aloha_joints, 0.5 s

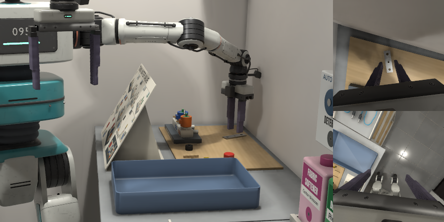R joints 116 6 -91 76 115 -97 72, 440 23 332, 0 0 -100, 0 -100 0, 128. L joints 93 59 114 57 73 69 159, 96 784 44, -1 0 -100, 100 5 -1, 42. Torso joints 382. Base. Camera 1617 -382 566, -84 48 -24, 49 87 2
[1.620, 1.037, 1.989, 0.999, 1.281, 1.198, 2.782, 0.33, 2.027, 0.100, -1.592, 1.324, 2.009, -1.701, 1.250, 1.00, 0.382, 0.000, 0.000, 0.000]

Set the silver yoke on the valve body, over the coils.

[1.586, 1.057, 2.048, 0.979, 1.277, 1.175, 2.772, 0.33, 2.027, 0.100, -1.592, 1.324, 2.009, -1.702, 1.250, 1.00, 0.382, 0.000, 0.000, 0.000]
